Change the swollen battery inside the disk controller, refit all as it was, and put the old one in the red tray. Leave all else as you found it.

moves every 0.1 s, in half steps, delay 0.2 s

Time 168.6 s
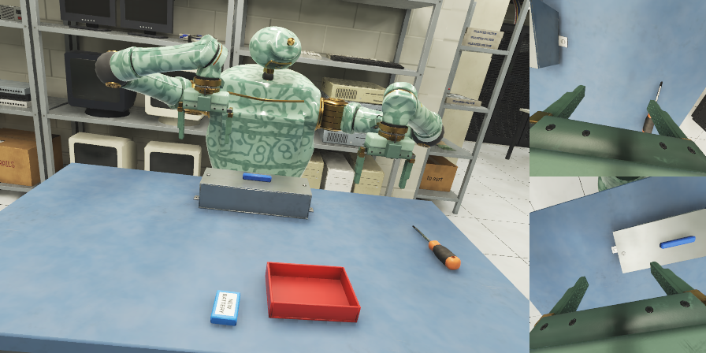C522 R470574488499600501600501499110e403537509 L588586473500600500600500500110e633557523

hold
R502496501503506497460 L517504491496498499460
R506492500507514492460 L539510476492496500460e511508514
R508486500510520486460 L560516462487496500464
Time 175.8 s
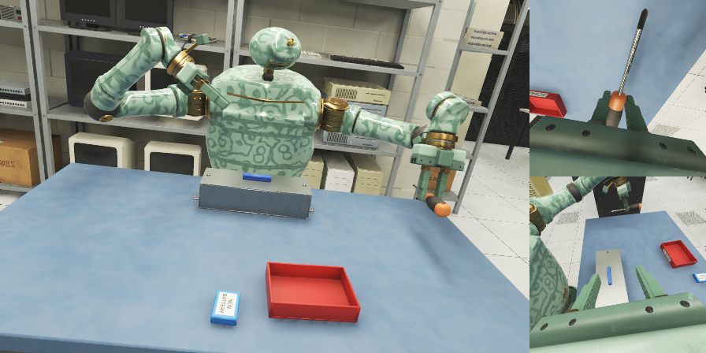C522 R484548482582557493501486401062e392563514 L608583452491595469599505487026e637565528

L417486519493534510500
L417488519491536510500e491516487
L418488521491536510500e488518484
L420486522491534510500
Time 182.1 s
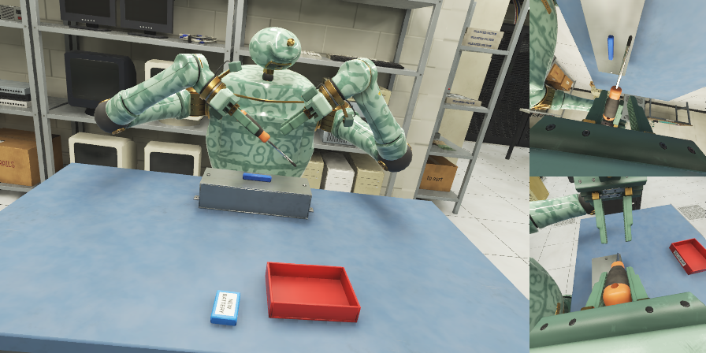C522 R505561481580560491496491400031e403568504 L526558477431572507491500400036e606570499

R524496505513526512500 L605532485498498470500e557474538
R525496506515526513500 L605534485498496470500e548476535
R525494506515526513500 L604532487498496470500e549476540
R527494506517528513500 L605534485498498470500e546466541
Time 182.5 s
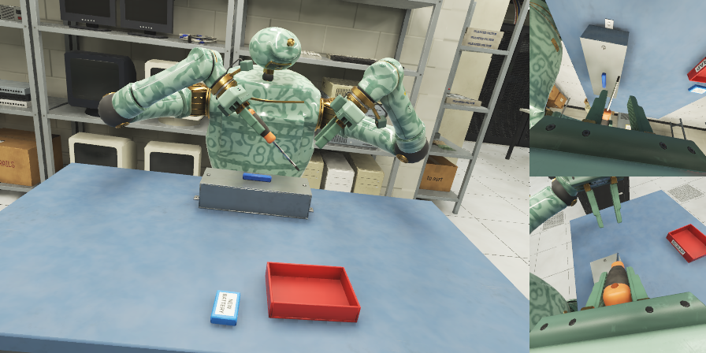C522 R510561481572567484479499402031e409561501 L549565474448585504493501400036e619565507

R527496506517528513500 L605532485498498470500e546458547
R525496506515528513500 L607530486498496472500e542460548
R525494506515528513500 L604530487498496472500e532468541
R527496508515528513500e552462488 L605530485498498470500e526472537
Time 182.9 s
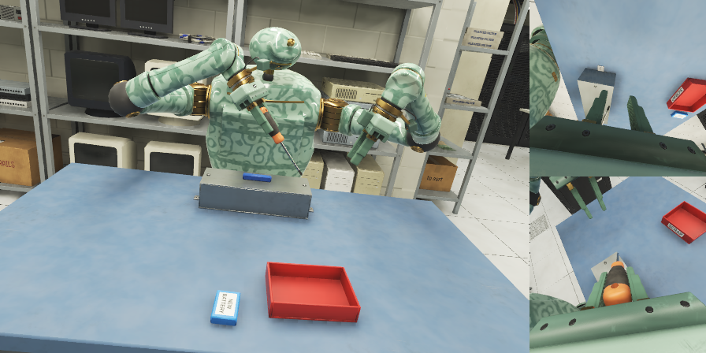C522 R516560482559578478455509411031e418551497 L575573470470595502496501400036e629557517

R527496508515528513500e553464489 L605530485498498470500e518476530
R525494507515528513500 L605530485498496470500e517488526
R525494507515528513500 L598526488498496472500e514492523
R527496508515528513500 L578520490498498479500e510498516
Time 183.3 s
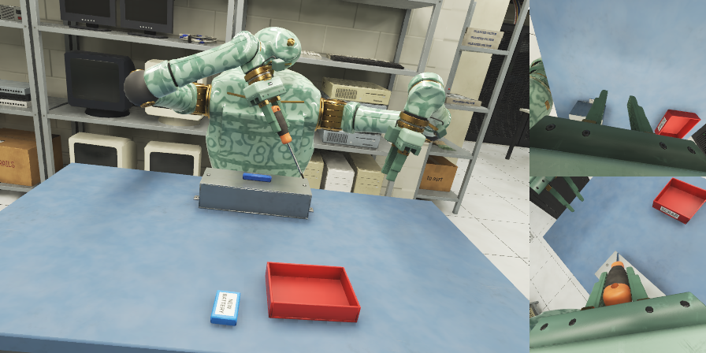C522 R521559483547585477438513422031e430543494 L596579467488599501498501400036e634553524

R527494508515526513500 L552512493498500485500e505496510
R524496509515526513500 L526506495498500491500e501496502
R524494509515528513500 L506500500
R524494509515528513500
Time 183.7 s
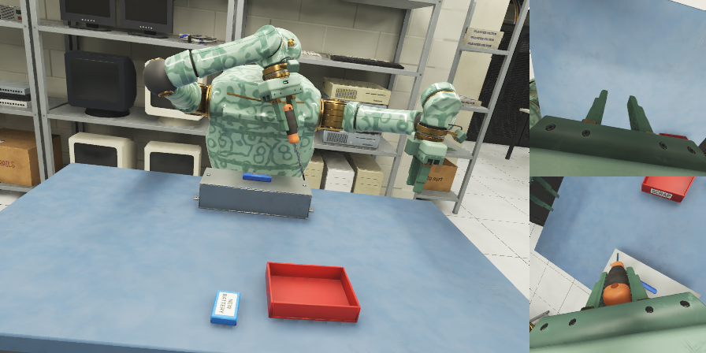C522 R527559485533592479422514439031e442535495 L608582465500600500499500400036e636552527

R526494510515528513500
R526496510515528513500
R526494510515526513500
R526494510515526513500
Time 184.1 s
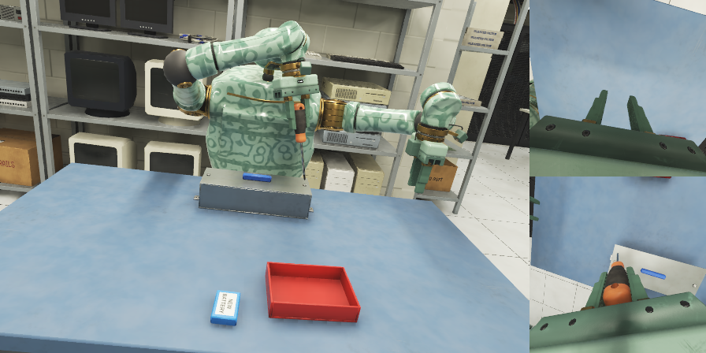C522 R534558487517597486408510461031e454528497 L608582465500600500499500400036e636552527

R526494512515528513500
R526494512515528513500
R524494509515526513500
R519494508512520510500
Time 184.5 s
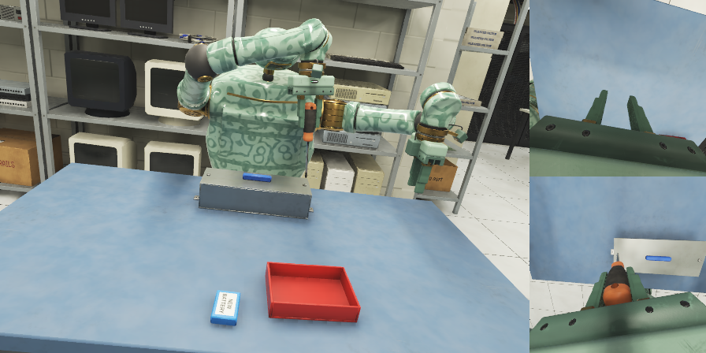C522 R540556489505600495402504483031e467524502 L608582465500600500499500400036e636552527

R513496506507520506500
R505498504504552501500
R499498502502590501500
R499498502502606501500
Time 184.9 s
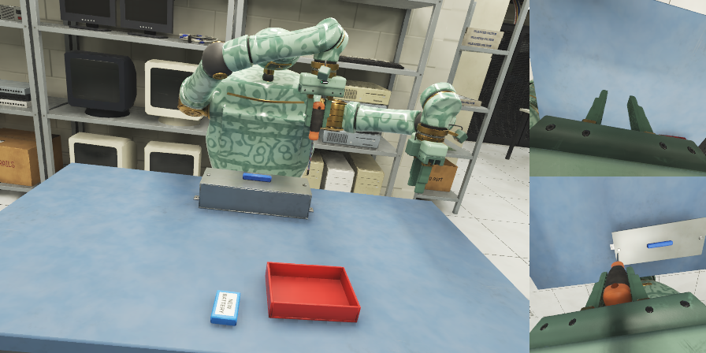C522 R542556490500600500400500506031e474523505 L608582465500600500499500400036e636552527

R499500502500608500500
R499500502500608500500e503520490
R499498502500608500500
R500498500502608501500
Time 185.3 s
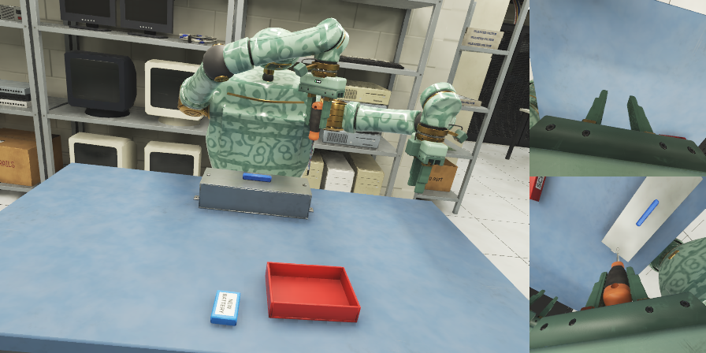C522 R542556490500600500445500583031e475525504 L608582465500600500499500400036e636552527

R500498500501608498500e499504498
R499500502501608498500
R498498501500602500500
R498498501502562501500
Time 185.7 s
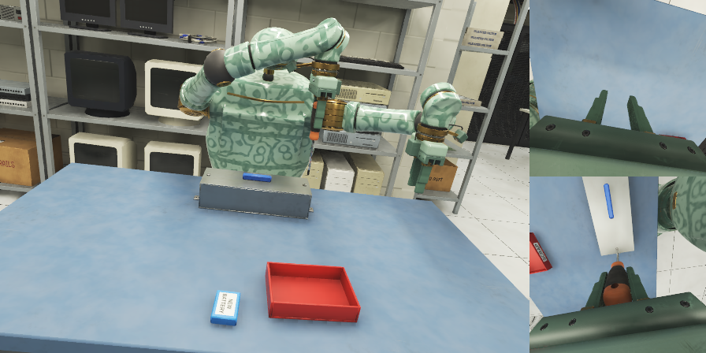C522 R542556490500600500524500597031e476527503 L608582465500600500499500400036e636552527

R499498502500520500500
R499498502500504500500
hold
R499502502
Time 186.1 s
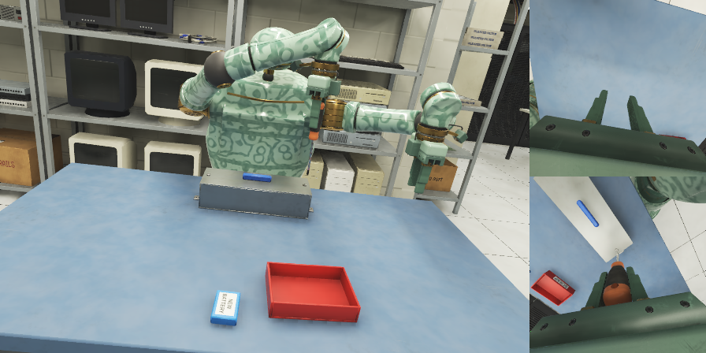C522 R542556490500600500541500591031e476528503 L608582465500600500499500400036e636552527

R496514499
R494526498
R494526498
R496522499
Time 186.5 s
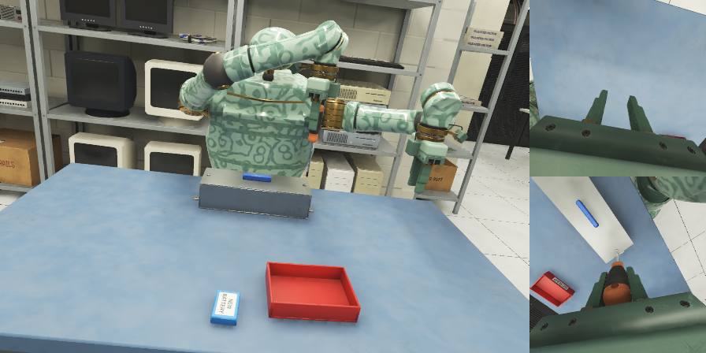C522 R541559489500600500541500591031e475530501 L608582465500600500499500400036e636552527

R499518502
R499516502500492500500
R499508502500454500500
R499504502500412500500
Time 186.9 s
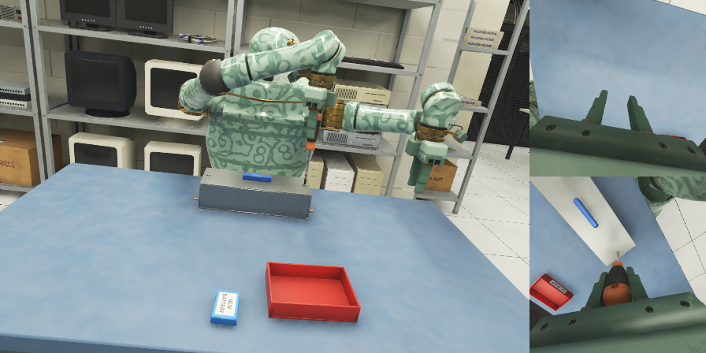C522 R541563489500600500535500594031e474533500 L608582465500600500499500400036e636552527

R500504500500394500500
R500504500499390502500
R501502502498390501500
R501502502498390501500
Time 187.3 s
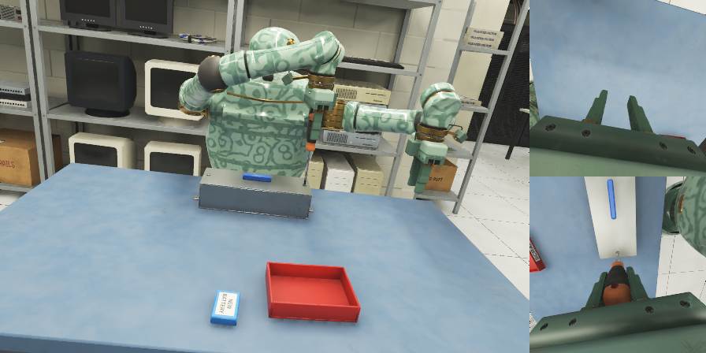C522 R541564489500600500468500595031e473530501 L608582465500600500499500400036e636552527

R499502502500390500500e498494501
R500502500500388500500
R499502502500388500500
R501502502500390500500
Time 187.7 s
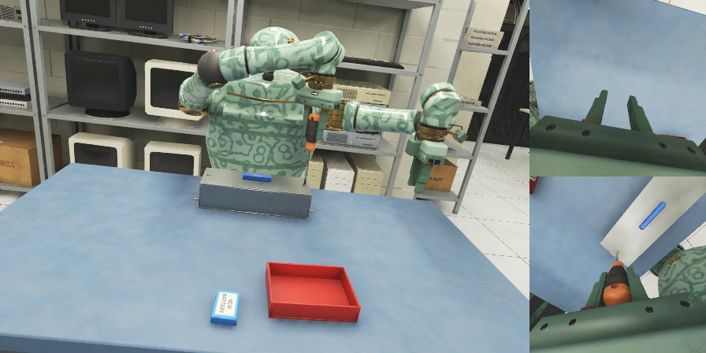C522 R541564489500600500408500539031e472527502 L608582465500600500499500400036e636552527

R501502502499390502500
R501502502500390500500
R499502502500390500500
R499502502500390500500
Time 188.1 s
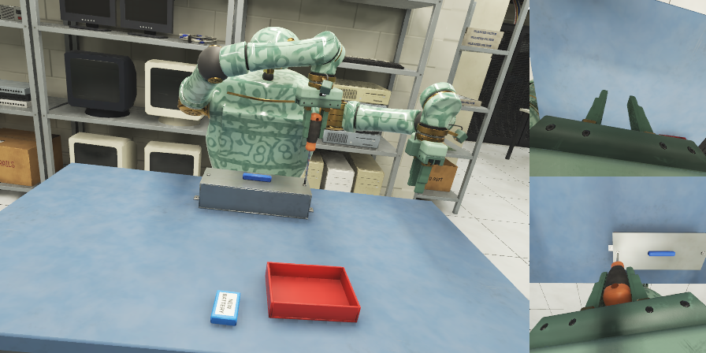C522 R541564489500600500414500449031e472524503 L608582465500600500499500400036e636552527

R499502502500390500500e501502498
R501502502500390500500
R499502502502390501500
R499502502500390500500
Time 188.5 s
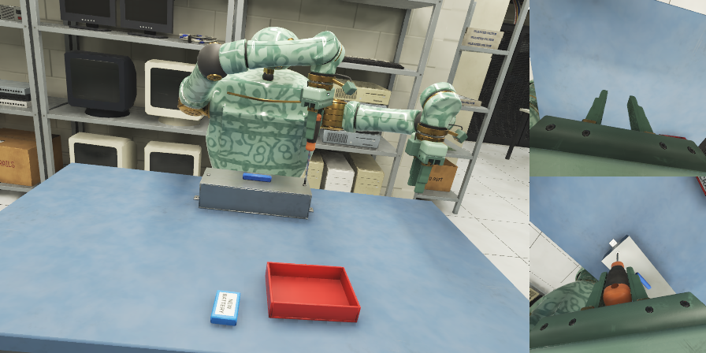C522 R541564489500600500470500405031e472523504 L608582465500600500499500400036e636552527

R499502502500390500500
R499502502499388502500
R501502502499388502500
R499502502499390502500
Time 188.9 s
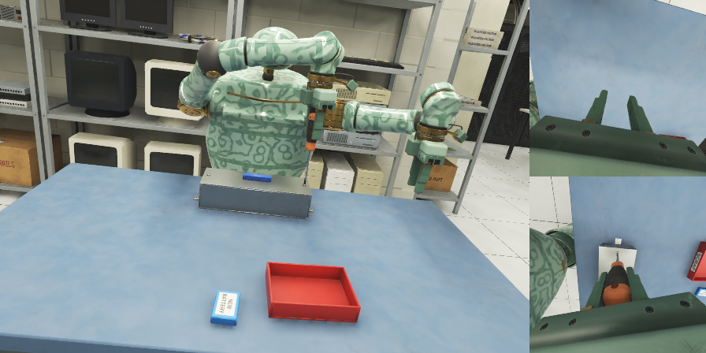C522 R541563489500600499560499420031e471521505 L608582465500600500499500400036e636552527

R499502502502390501500
R499502502502398501500
R499502502500436500500
hold
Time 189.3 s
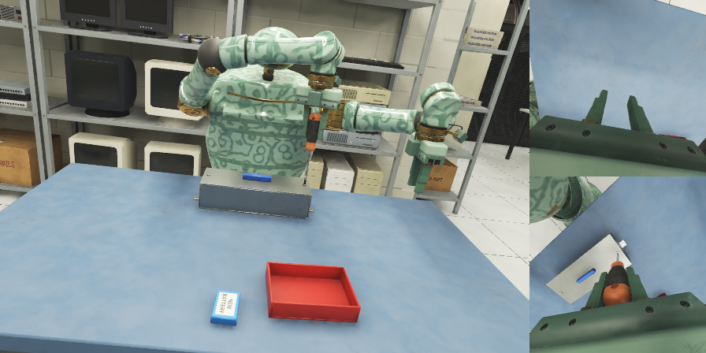C522 R541563489500600499599500483031e471520506 L608582465500600500499500400036e636552527

R499502502502496501500
hold
hold
R499496502500516500500
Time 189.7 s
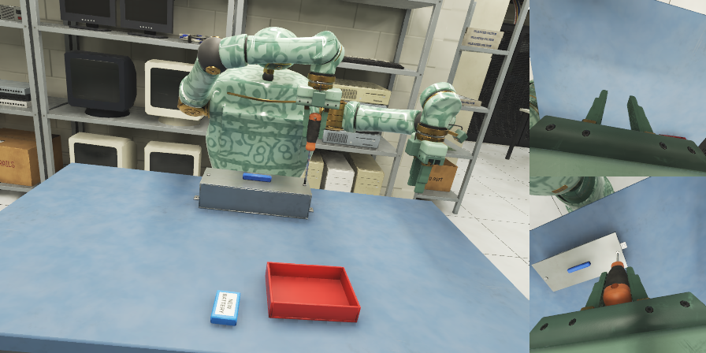C522 R541563489500600500599500488031e471520506 L608582465500600500499500400036e636552527

R499488502502538501500
R500488500502568501500e502504501
R499494502500594500500
R499500502500606500500
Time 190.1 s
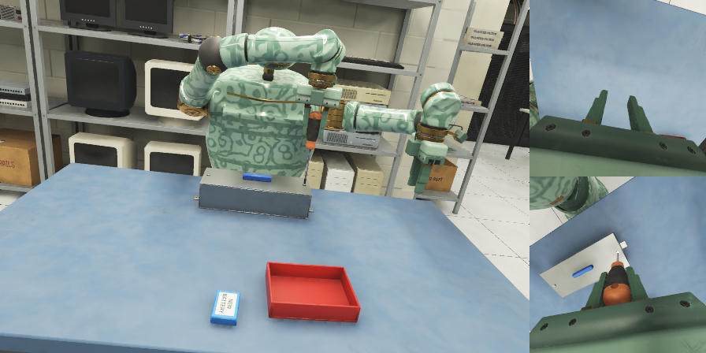C522 R541562489500600500587500451031e472520506 L608582465500600500499500400036e636552527

R499498502500608500500
R499498502500608500500
R499498502500610500500
R499500502500608500500
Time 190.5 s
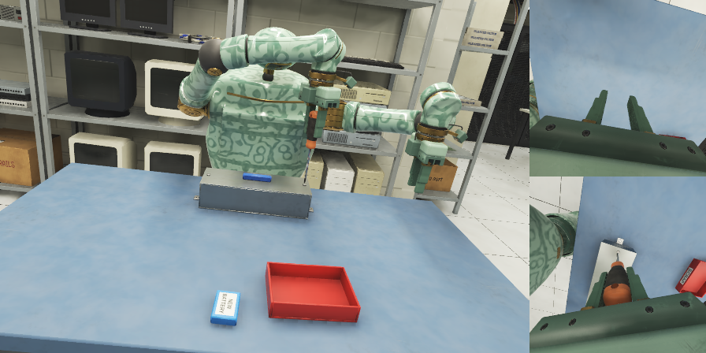C522 R541562489500600500532500405031e472521506 L608582465500600500499500400036e636552527

R499500502501608498500e498512491
R499498502501610498500
R500498500500610500500
R499498502500608500500
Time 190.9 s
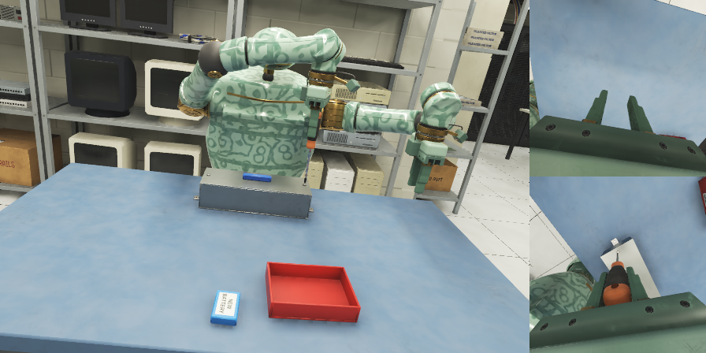C522 R541562489500600500443500418031e472522504 L608582465500600500499500400036e636552527

R499498504500608500500
R499498502502610501500
R500500500502610501500e504516493
R500500500500610500500
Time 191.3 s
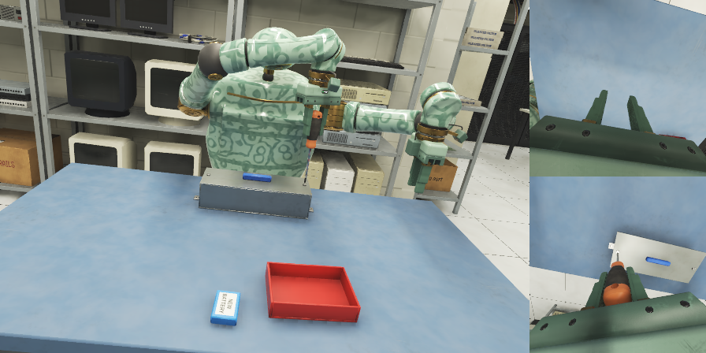C522 R541562489500600500403500477031e472523504 L608582465500600500499500400036e636552527

R499500502500608500500
R499498502500608500500
R499498502500608500500
R499498502500610500500
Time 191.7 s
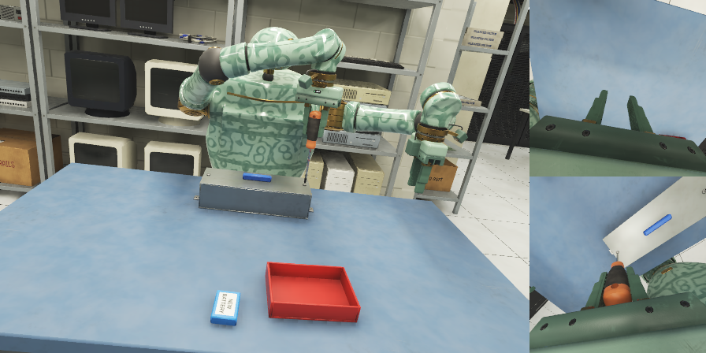C522 R541562489500600500418500557031e473526502 L608582465500600500499500400036e636552527

R499498502501610498500
R500500500501610498500e505520491
R500500500502600501500
R500506500502562501500
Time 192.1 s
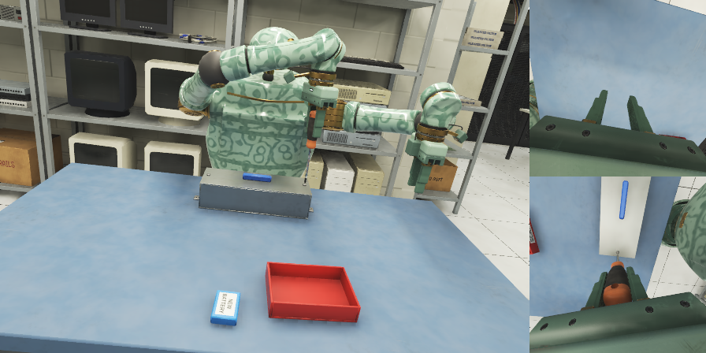C522 R541562489500600500497500600031e473529501 L608582465500600500499500400036e636552527

R499512502500514500500
R498508501500456500500
R499502502500412500500
R499502502500394500500
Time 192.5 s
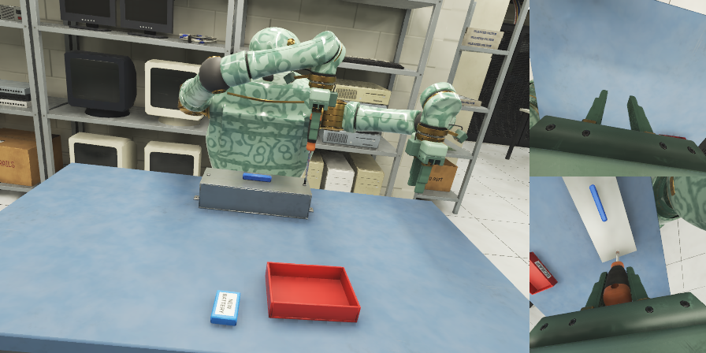C522 R541563489500600500500500600032e473531500 L608582465500600500499500400036e636552527

R499502502499390502500
R499502502499390502500
R499502502500390500500
R499502502500388500500e498496501
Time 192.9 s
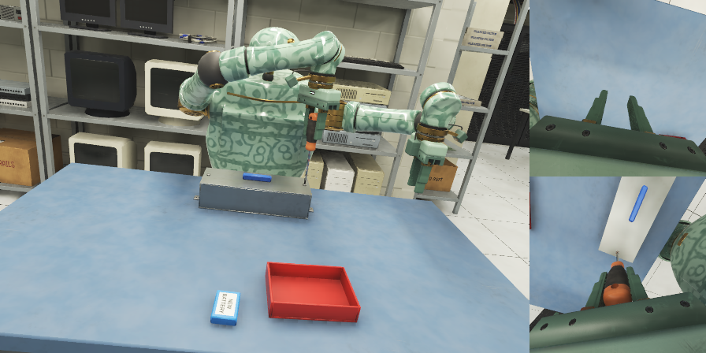C522 R541563489500600500427500569031e472527502 L608582465500600500499500400036e636552527

R501502502498390499500
R501502502498390499500
R499502502500388500500
R499502502500388500500
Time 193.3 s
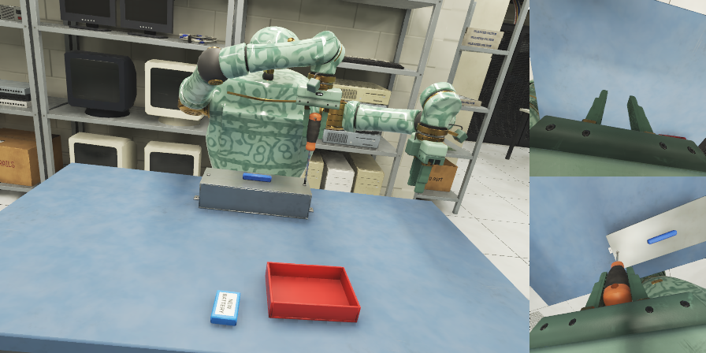C522 R541563489500600500402500482031e472525503 L608582465500600500499500400036e636552527

R499502502500390500500
R499502502500390500500
R501502502500388500500
R501502502500388500500e502500501
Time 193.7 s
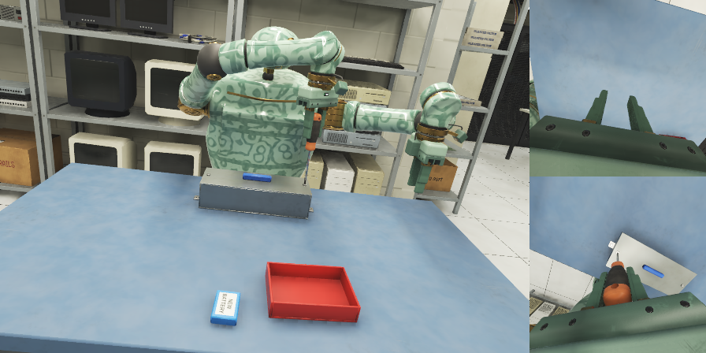C522 R541563489500600500439500421031e471523504 L608582465500600500499500400036e636552527

R501502502500390500500
R499502502502390501500
R499502502502388501500
R499502502500388500500
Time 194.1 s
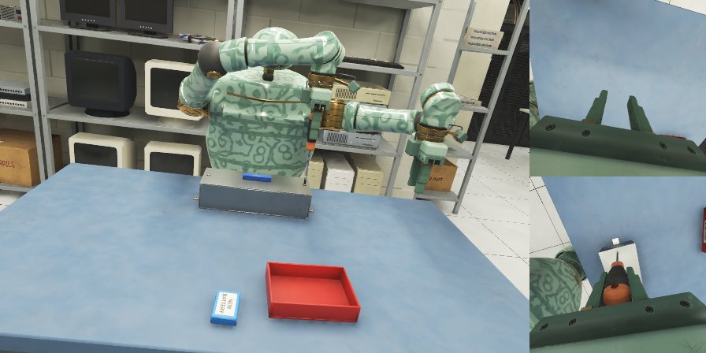C522 R541563489500600500528500404031e472522505 L608582465500600500499500400036e636552527

R499502502500390500500
R499502502502390501500
R501502502501388502500
R501502502499390502500
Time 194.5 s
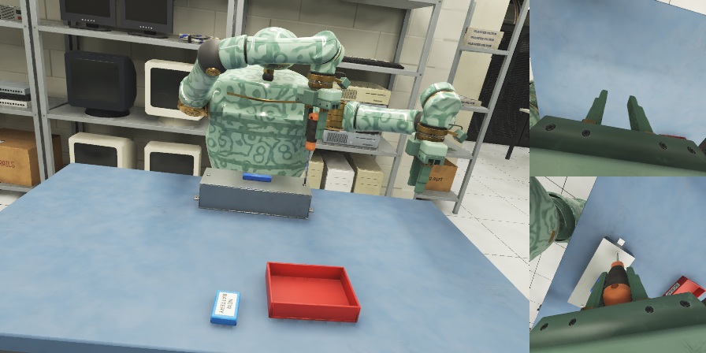C522 R541563489500600500590500456031e471520506 L608582465500600500499500400036e636552527

R499502502500396500500
R499502502502434501500
hold
hold
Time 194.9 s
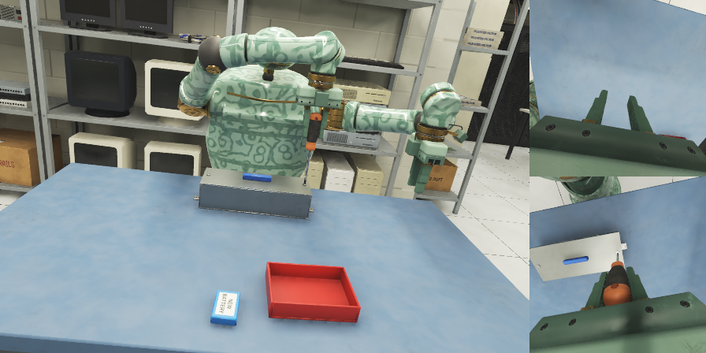C522 R541563489500600500599500513031e471519506 L608582465500600500499500400036e636552527

hold
R499494502500514500500
R500488500502536501500
R500490500502568501500e500504500
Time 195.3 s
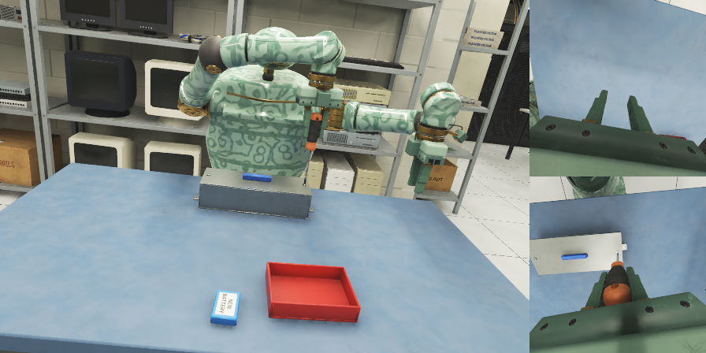C522 R541563489500600500599500510031e472519507 L608582465500600500499500400036e636552527

R498496501500596500500e500508494
R498498501498606499500
R499498502500608500500
R499498502501610498500
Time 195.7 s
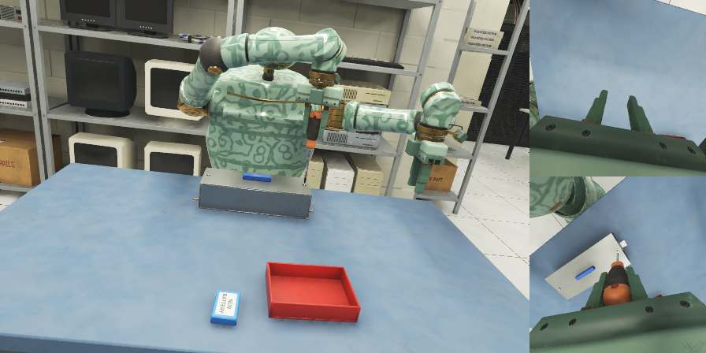C522 R541562489499600500579500439031e472520506 L608582465500600500499500400036e636552527

R499498502501608498500
R498498501500608500500
R499500502500608500500
R501500504500608500500
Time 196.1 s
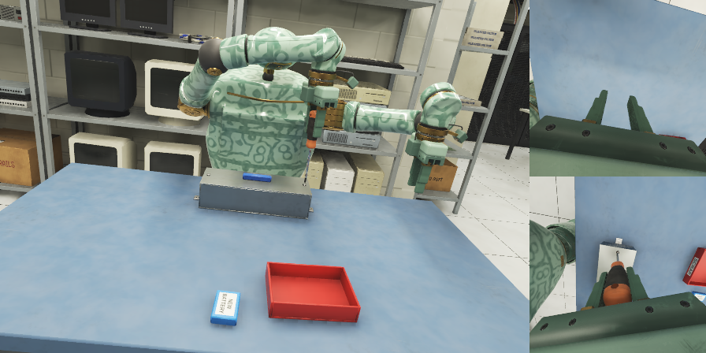C522 R541562489500600500518500402031e472520506 L608582465500600500499500400036e636552527

R499498504500610500500e500514492
R499498502500610500500
R500500500501610498500
R499498502501608498500
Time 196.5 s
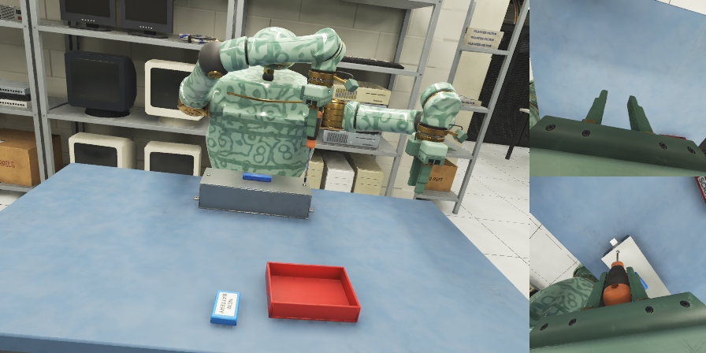C522 R541562489500600500439500421031e472523504 L608582465500600500499500400036e636552527

R499498502502608501500
R499498502502610501500
R501500502500610500500
R502500501500608500500
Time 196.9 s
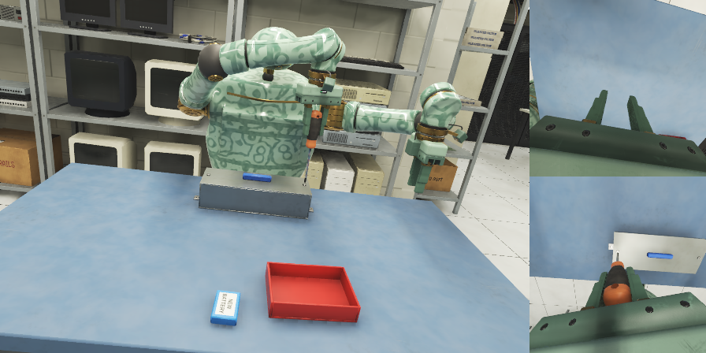C522 R541562489500600501400500492031e472524503 L608582465500600500499500400036e636552527

R499498502500608500500
R499498502500610500500
R499498502502610501500
R500500500502610501500e504520493
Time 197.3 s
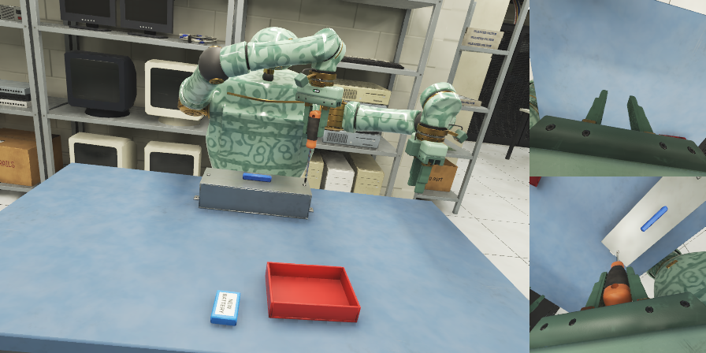C522 R541562489500600500435500576031e472526503 L608582465500600500499500400036e636552527

R500500500500602500500
R500506500500562500500
R499512502500514500500
R499508502500458500500
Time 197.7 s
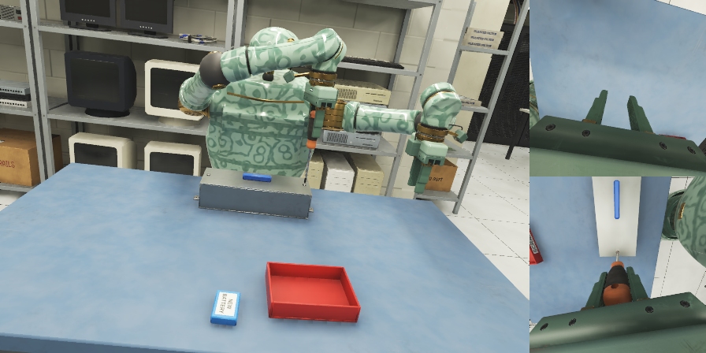C522 R541562489500600500487500599031e473529501 L608582465500600500499500400036e636552527

R499502502500412500500
R499502502500392500500
R499502502500388500500
R499502502500388500500
